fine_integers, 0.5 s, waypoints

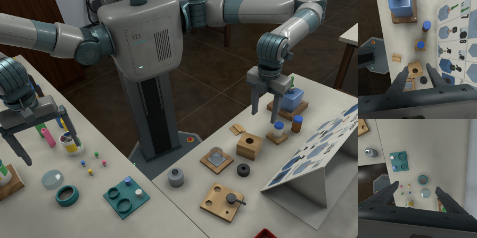R 438 -454 258, 0 0 -100, 0 -100 0, 128. L 563 211 162, 0 1 -100, 94 34 0, 62. Base. Camera 1116 -310 833, -70 26 -67, 44 89 -11
43780,-45426,25826,-31405,6,40,12800,56318,21085,16237,-17938,-25703,-31,6191,0,0,0

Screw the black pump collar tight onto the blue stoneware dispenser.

43768,-45485,25802,-31401,6,14,12800,62020,9617,9812,-16187,-26910,-12,6192,0,-9,-5
